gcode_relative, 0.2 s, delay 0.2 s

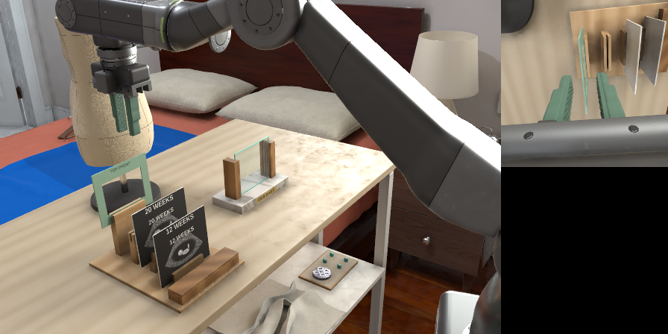R 754 -198 1039, 0 1 -100, -95 30 0, 26. Camera 202 594 1374, 33 -85 -42, -94 -34 -4

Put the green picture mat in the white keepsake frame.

G91 G1 X0.2 Y-0.1 Z-18.9
